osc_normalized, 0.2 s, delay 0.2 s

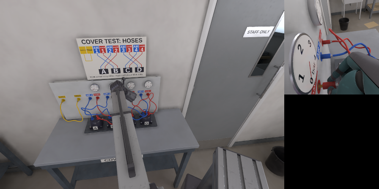R 438 -636 1076, 40 -55 -73, -92 -23 -32, 0, tips 9 42 119, 17 61 122, 7 33 70, -8 29 63, -17 29 66. Base. Head -64 35. Camera -9 91 1696, 35 -74 -58, -90 -43 0

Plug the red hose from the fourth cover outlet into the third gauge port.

[0.007, -0.002, -0.003, 0.000, 0.000, 0.000, 1.00, 0.000, 0.000, 0.000, 0.000, 0.000, 0.000, 0.000, 0.000, 0.000, 0.000, 0.000, 0.000, 0.000, 0.000, 0.000, 0.000, 0.000, 0.000, 0.000, 0.000]
